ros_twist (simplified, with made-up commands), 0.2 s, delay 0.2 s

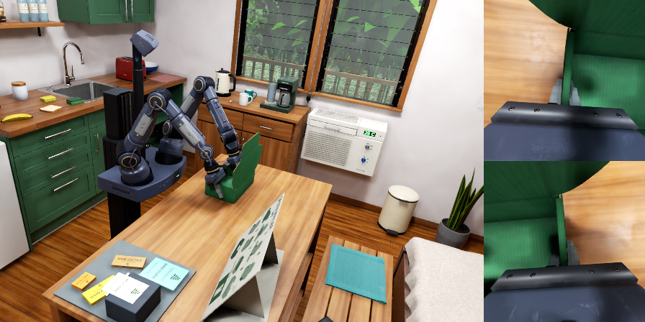R 530 -111 29, 44 0 -90, -1 -100 0, 10. L 530 130 23, 43 0 -90, -1 -100 0, 9. Base. Camera 1082 -1385 899, -31 84 -44, 92 39 10

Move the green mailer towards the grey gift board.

right_twist: {linear: {x: 0.004, y: -0.002, z: 0.024}, angular: {x: 0.00, y: 0.00, z: 0.00}}
right_gripper: {position: 0.007}
left_twist: {linear: {x: -0.001, y: -0.001, z: 0.071}, angular: {x: 0.01, y: 0.03, z: 0.00}}
left_gripper: {position: 0.006}
cmd_vel: {linear: {x: 0.000, y: 0.000}, angular: {z: 0.00}}
